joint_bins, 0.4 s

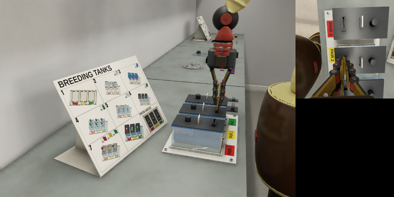R joints -10 -13 38 126 4 28 -84, 349 66 139, 0 4 -100, 100 0 0, 2. Torso joints 277. Base. Camera 315 1013 479, 28 -90 -34, -95 -30 -1

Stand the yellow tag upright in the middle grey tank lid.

125 130 129 127 120 127 138 0 128 128 128 128
